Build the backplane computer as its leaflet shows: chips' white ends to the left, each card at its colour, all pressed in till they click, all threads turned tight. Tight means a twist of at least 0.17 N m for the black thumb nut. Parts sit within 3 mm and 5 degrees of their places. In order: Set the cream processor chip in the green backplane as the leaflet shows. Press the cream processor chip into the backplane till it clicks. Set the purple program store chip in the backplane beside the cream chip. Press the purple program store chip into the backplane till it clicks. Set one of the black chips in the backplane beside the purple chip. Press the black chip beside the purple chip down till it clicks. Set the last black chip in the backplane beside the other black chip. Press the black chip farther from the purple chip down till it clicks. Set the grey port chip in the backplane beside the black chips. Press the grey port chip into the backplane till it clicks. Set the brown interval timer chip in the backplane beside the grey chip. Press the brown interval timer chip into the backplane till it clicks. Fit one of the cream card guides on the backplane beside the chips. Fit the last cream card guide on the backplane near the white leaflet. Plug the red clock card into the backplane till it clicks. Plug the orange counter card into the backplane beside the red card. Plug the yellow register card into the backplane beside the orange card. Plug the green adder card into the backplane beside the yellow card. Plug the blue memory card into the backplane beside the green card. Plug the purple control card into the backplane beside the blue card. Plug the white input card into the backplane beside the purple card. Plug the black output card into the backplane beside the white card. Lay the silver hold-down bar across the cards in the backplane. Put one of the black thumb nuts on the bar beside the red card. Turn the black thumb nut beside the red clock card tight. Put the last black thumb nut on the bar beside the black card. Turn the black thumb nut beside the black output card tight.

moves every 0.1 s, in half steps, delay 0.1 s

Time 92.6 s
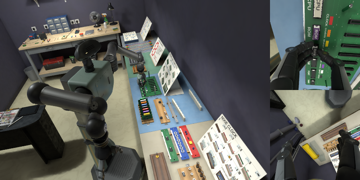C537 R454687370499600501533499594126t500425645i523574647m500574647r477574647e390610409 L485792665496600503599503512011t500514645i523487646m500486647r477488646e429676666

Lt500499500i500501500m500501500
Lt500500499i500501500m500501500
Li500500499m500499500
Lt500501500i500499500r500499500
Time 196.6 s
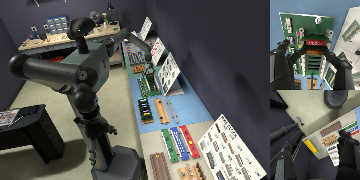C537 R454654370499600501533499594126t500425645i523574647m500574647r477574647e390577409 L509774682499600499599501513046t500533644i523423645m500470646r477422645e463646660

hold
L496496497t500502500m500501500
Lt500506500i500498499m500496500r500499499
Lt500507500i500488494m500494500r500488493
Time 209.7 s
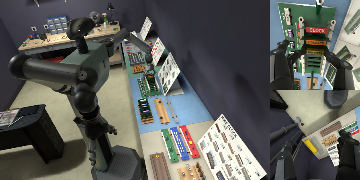C537 R454654370499600501533499594126t500425645i523574647m500574647r477574647e390577409 L510774675498600502599501513045t500533644i523422645m500470646r477423645e462646661

Lt500502500m500500499
Lt500504500i500496498m500497500r500495498
Lt500506501i500489494m500494501r500489495
Lt500507501i500486492r500486493
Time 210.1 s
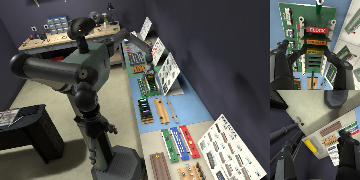C537 R454653370499600501533499594126t500425645i523574647m500574647r477574647e389577409 L510774674498600501599502513050t500535644i523421645m500468645r477422645e462646661

L498498501t500504501i500486492r500484490
L498486501t500501500i500487491r500486490
L497466499i500490492r500489492
L492460484r500493495
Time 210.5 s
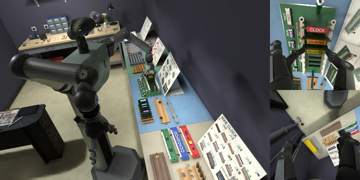C537 R454654370499600501533499594126t500425645i523574647m500574647r477574647e389577409 L510773674498600501599502513060t500540645i523404635m500463646r477405635e461645661

L485470456r500496497
L477482427i500495496
L469490401
L466496385
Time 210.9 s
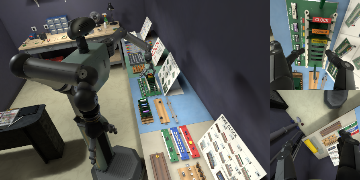C537 R454653370499600501533499594126t500425645i523574647m500574647r477574647e389577409 L507767666498600501599502513059t500540645i523402633m500463646r477398629e454644663

L464498377i500497497
L466496376499500498500i500498498
L465496379i500498498
L464498377497500499500i500497497
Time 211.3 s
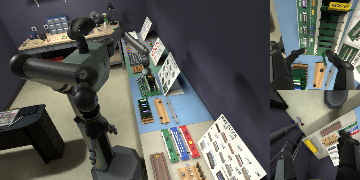C537 R454654370499600501533499594126t500425645i523574647m500574647r477574647e390577409 L500766640498600502599502513059t500540645i523400631m500463646r477398629e453643663

L463498380
L464498382
L465498379
L466498381
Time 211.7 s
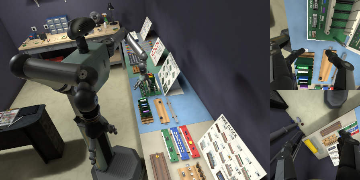C537 R454654370499600501533499594126t500425645i523574647m500574647r477574647e390577409 L493766614499600501599501514059t500540645i523400631m500463646r477398629e463645661

L466498392497500499500e587524450
L474504415e578520450
L483516448e557518461
L489520478e529516477
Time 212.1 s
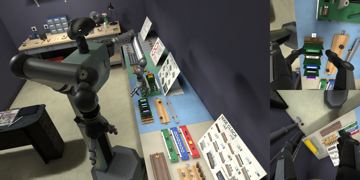C537 R454654370499600501533499594126t500425645i523574647m500574647r477574647e389577409 L487766591499600500599501513059t500540645i523400631m500463646r477398629e481650651

hold
L498502501
hold
hold
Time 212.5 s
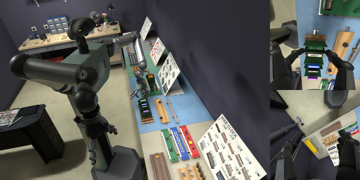C537 R454654370499600501533499594126t500425645i523574647m500574647r477574647e389577409 L485769588499600500599501513059t500540645i523400631m500463646r477398629e484652649

hold
hold
hold
L499500503
hold
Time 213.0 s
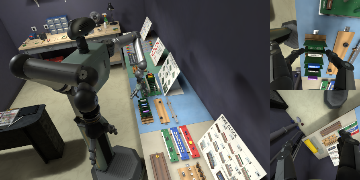C537 R454654370499600501533499594126t500425645i523574647m500574647r477574647e389577409 L485769588499600500599501513059t500540645i523400631m500463646r477398629e484652649

hold
hold
L498510501503498501500t500498500i500498498m500502500
L498522501t500494499i500499499m500510499r500501501
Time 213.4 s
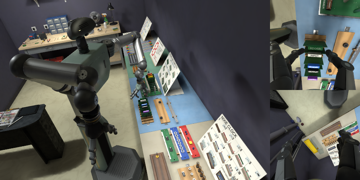C537 R454654370499600501533499594126t500425645i523574647m500574647r477574647e389577409 L486769588499600500599501514059t500540645i523400631m500463646r477398629e484652649

L498526501t500498500i500498498m500503500r500500499
L498522501t500492499i500499499m500511498r500502501
L498514501t500498501i500497497m500500501r500499499
Lt500496501m500502501
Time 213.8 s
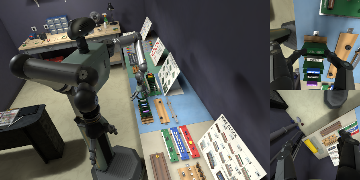C537 R454654370499600501533499594126t500425645i523574647m500574647r477574647e389577409 L485775588498600501599501514048t500535644i523401633m500470645r477401633e487654646

L498502501t500494500i500497497m500510499r500497497
Lt500484496i500499500m500526492r500501500
L498502501t500475492i500503502m500538484r500504503
Li500505504r500505504
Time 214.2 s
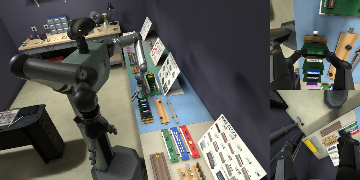C537 R454654370499600501533499594126t500425645i523574647m500574647r477574647e389577409 L485775588499600501599501514044t500533645i523402633m500471646r477403634e487654646

Li500506505m500535486r500504503
Lt500477493i500507505m500533487r500503502
L498496501t500479494m500531489r500502501
L498478501t500480495m500530490
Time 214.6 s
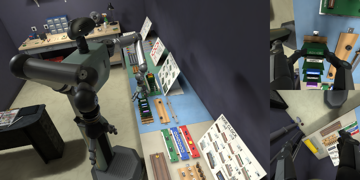C537 R454654370499600501533499594126t500425645i523574647m500574647r477574647e389577409 L486775588498600501599501514044t500532644i523409639m500471646r477411640e487654646

L498456501i500504503r500499499
L499444503502500499500t500481495i500505503m500529490
L500444509i500504502
L508452534t500482495i500501500m500528490
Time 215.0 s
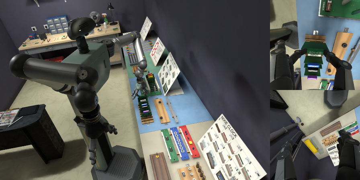C537 R454654370499600501533499594126t500425645i523574647m500574647r477574647e389577409 L486767588499600502599501514044t500532644i523413641m500471646r477415643e484651649

L518464563499500503500i500501500m500528491
L527480591i500503502r500496497
L534490610499500503500
L535494616
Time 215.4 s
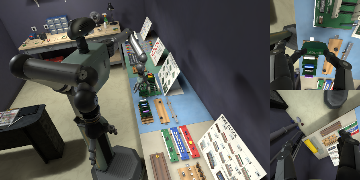C537 R454654370499600501533499594126t500425645i523574647m500574647r477574647e389577409 L490759603497600501599503514044t500532644i523416643m500471646r477416643e470646658

L533494613501500502500
L533494613502500504500i500499499m500528490e449494514
L535492612e462498510
L536492614501500502500e474496506
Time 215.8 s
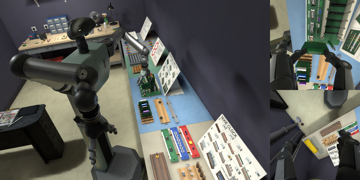C537 R454654370499600501533499594126t500425645i523574647m500574647r477574647e390577409 L498758628495600501599505514044t500532644i523418644m500471646r477416643e455643663

L535494616501500502500i500501500e487500502
L534494615499500503500i500503501m500529490
L533494613
L532502600501500502500i500504501
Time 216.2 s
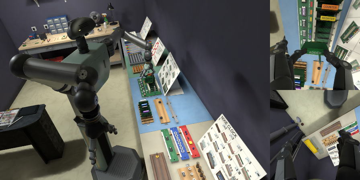C537 R454654370499600501533499594126t500425645i523574647m500574647r477574647e389577409 L506757653493600500599507514044t500532644i523419644m500471646r477416643e451643664

L528512584
L514526547
L503532514
L497522499
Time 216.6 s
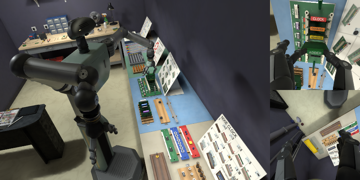C537 R454654370499600501533499594126t500425645i523574647m500574647r477574647e390577409 L511761668492600500599508514044t500532644i523423645m500471646r477417643e457643662

L496506497
hold
hold
hold
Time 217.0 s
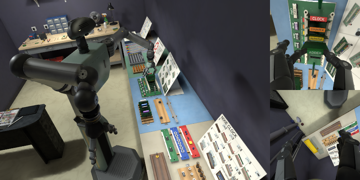C537 R454654370499600501533499594126t500425645i523574647m500574647r477574647e389577409 L511763668492600501599507514044t500532644i523423645m500471646r477417643e459644662

hold
hold
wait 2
L496496497
hold
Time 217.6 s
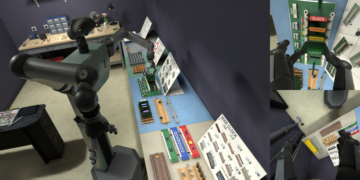C537 R454654370499600501533499594126t500425645i523574647m500574647r477574647e389577409 L511763668492600501599507514044t500532644i523423645m500471646r477417643e459644662

hold
hold
L502504499496500502500
L504512500494500501500
L504514500
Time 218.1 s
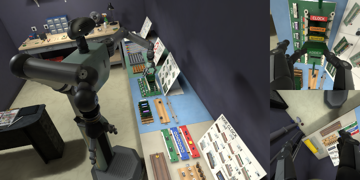C537 R454654370499600501533499594126t500425645i523574647m500574647r477574647e389577409 L511764667492600500599508514044t500532644i523423645m500471646r477417643e460644662

L502514499499500498500
L495512498501500493500
L486510498501500488500
L487504500502500490500
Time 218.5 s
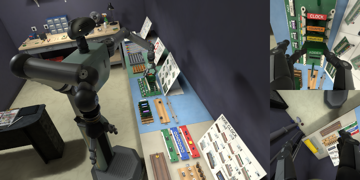C537 R454654370499600501533499594126t500425645i523574647m500574647r477574647e389577409 L512767667494600498599506514044t500532644i523423645m500471646r477417643e461644661

hold
hold
hold
hold
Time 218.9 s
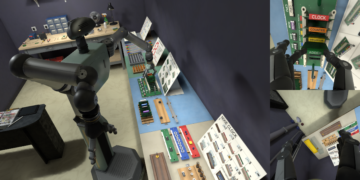C537 R454654370500600501533499594126t500425645i523574647m500574647r477574647e389577409 L510768667498600499599502514044t500532644i523423645m500471646r477417643e458644662

hold
L497510499
L496522497
L497524499
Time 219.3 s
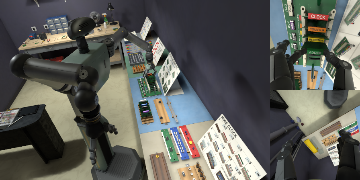C537 R454654370499600501533499594126t500425645i523574647m500574647r477574647e389577409 L511769667498600499599502514044t500532644i523423645m500471646r477417643e459644662

L497520499
L497518499
L497518499
L497522499
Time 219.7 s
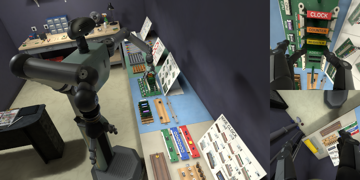C537 R454654370499600501533499594126t500425645i523574647m500574647r477574647e389577409 L511774667498600499599502514044t500532644i523423645m500471646r477417643e462645661

L496528500t500481495m500530489
Lt500478495m500532489
Lt500482496m500525492r500496497
L497512499t500494499m500509499r500498499
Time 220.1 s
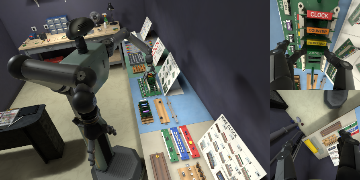C537 R453654369500600501533499594126t500425645i523574647m500574647r477574647e390577408 L510775667500600499599500514044t500533644i523423645m500472645r477417643e463645660

L497498499t500500501m500500501r500499500
L497494499t500501500m500499501
hold
Lt500501500m500500499
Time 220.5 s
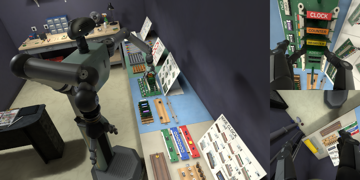C537 R454654370499600501533500594126t500425645i523574647m500574647r477574647e390577409 L511774667498600499599502514047t500534644i523423645m500469646r477416643e462645661

L496496497t500503500i500495498m500497500r500497498
Lt500506500i500489495m500493500r500492495
Lt500507501i500484491r500487491
Lt500504501i500486492m500495501r500487491
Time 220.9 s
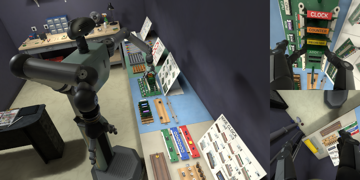C537 R454654370499600501533499594126t500425645i523574647m500574647r477574647e389577409 L510774667498600499599502514052t500537644i523418643m500467646r477414642e462645661

Lt500501501i500488492r500491492
L498498501t500499500i500491493
Li500493494r500495495
Li500495496
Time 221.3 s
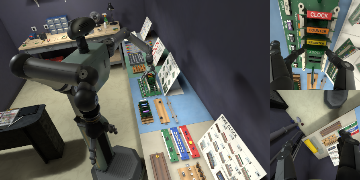C537 R454654370499600501533499594126t500425645i523574647m500574647r477574647e389577409 L511774667498600499599502514061t500540645i523403634m500462647r477402633e462645661

Lr500497498
hold
hold
L498478501
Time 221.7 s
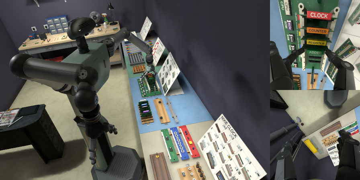C537 R454654370499600501533499594126t500425645i523574647m500574647r477574647e389577409 L511774667498600499599502514061t500540645i523398629m500462647r477397629e462645661

L496458496
L489458470
L485474438
L478486406
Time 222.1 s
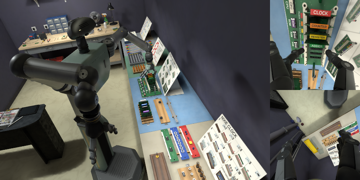C537 R454653370499600501533499594126t500425645i523574647m500574647r477574647e389577409 L510767663498600499599502514060t500540645i523398629m500462647r477398629e457643662

L472492384
L472494376
L472494376
L471494374500500500500
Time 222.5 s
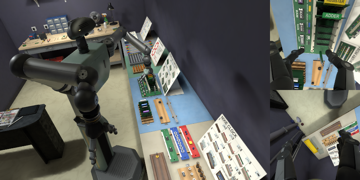C537 R454654370499600501533499594126t500425645i523574647m500574647r477574647e390577409 L504766639498600499599502514060t500540645i523398629m500462647r477398629e456642663

L469494375
L471494374
L472494376
L470494376
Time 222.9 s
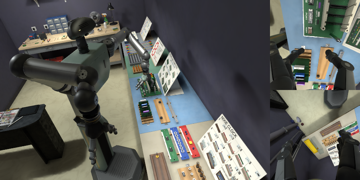C537 R454654370499600501533499594126t500425645i523574647m500574647r477574647e389577409 L498765611498600500599502514060t500540645i523398629m500462647r477398629e465645660

L471494374e593524449
L472494376500500500500e606524430
L473494377e609526415
L470498381e603530402
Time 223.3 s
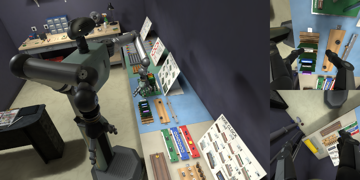C537 R454654370499600501533499594126t500425645i523574647m500574647r477574647e389577409 L493763584498600500599502514060t500540645i523398629m500462647r477398629e484650649

L474504397
L482522437
L490536476
L497526499499500498500
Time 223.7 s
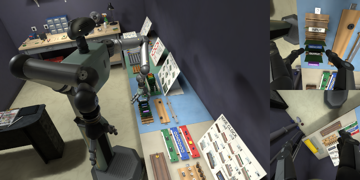C537 R454654369499600501533499594126t500425645i523574647m500574647r477574647e389577409 L489767566498600500599502514060t500540645i523398629m500462647r477398629e502657630

hold
hold
hold
hold
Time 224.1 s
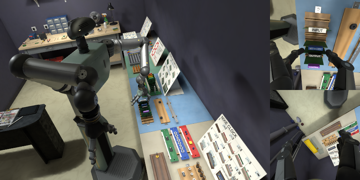C537 R454654370499600501533499594126t500425645i523574647m500574647r477574647e389577409 L489769566499600500599501514060t500540645i523398629m500462647r477398629e502659629

hold
hold
L499512498501500502500t500498500m500503500
L498522496503500501500t500492499i500502501m500513498r500503502
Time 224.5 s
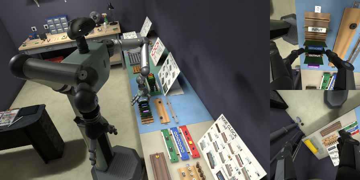C537 R454654370499600501533499594126t500425645i523574647m500574647r477574647e389577409 L489769566499600500599501514060t500540645i523398629m500462647r477398629e502659629

L499526498t500498500i500500499m500504500r500500499
L500524500t500490499i500502502m500513498r500503502
L498514501t500500501i500498498m500500501r500498498
L498506501500500500500t500497501m500499501r500498499
